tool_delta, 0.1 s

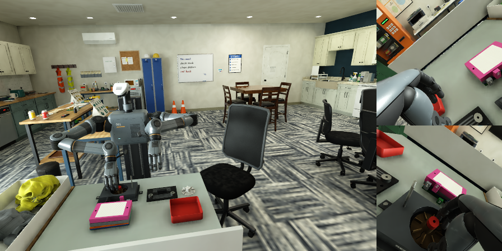R -435 632 991, 9 100 0, 13 -1 -99, 40, tips 16 20 123, 27 80 125, 6 73 125, -15 74 121. L -201 498 948, 0 100 -1, -14 1 99, 37, tips 17 -20 124, 26 -73 125, 6 -74 124, -15 -74 121. Base. Camera 1491, -1 28 96, 100 4 0

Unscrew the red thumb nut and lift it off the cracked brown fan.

R542497504501500499497t500500500i500493499m500499500r500500500 L499500500500500500499t500499500i500500500m500500500r500500500
